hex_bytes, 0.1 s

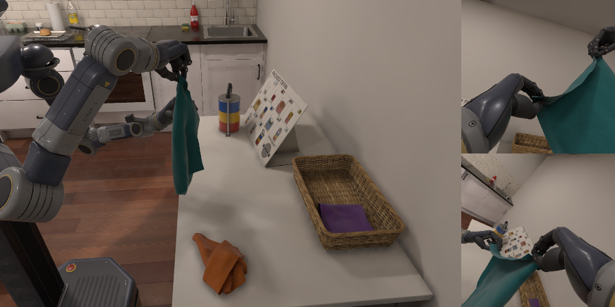R -127 276 753, 31 84 44, 27 -52 81, 0, tips 16 45 122, 24 54 124, 5 53 124, -11 43 56, -22 42 51. L -123 460 914, 78 1 -63, -36 83 -43, 0, tips 17 -45 122, 24 -56 125, 6 -53 124, -10 -43 56, -22 -42 51. Base. Camera 1604, 0 55 83, 100 0 0

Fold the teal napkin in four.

8057BB8307D67DC84AFFF8008008008008008008008008008008008008008008007F27D37AF7777AC85BFFF800800800800800800800800800800800800800800800800800800
